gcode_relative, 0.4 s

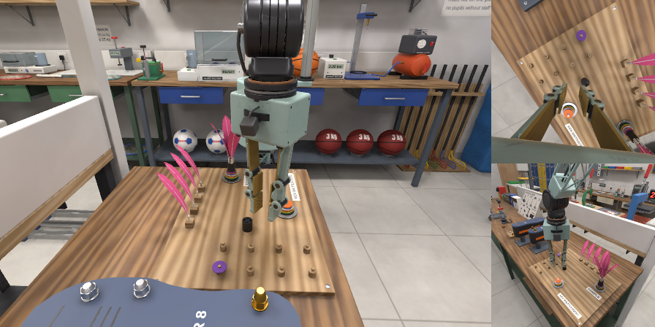R 928 -41 76, -1 0 -100, -60 -80 0, 34. Camera 1383 -77 411, -89 -1 -46, -2 100 0

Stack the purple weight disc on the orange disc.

G91 G1 X72.0 Y-56.1 Z-9.2
